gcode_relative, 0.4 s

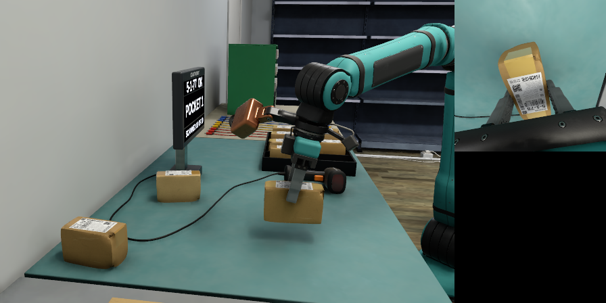R 395 583 929, 19 8 -98, -37 93 1, 55. Camera 143 1335 1219, 46 -85 -26, -88 -48 2

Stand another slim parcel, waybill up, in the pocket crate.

G91 G1 X29.0 Y-74.9 Z43.4 A0.0 B0.0 C0.0 S51.4
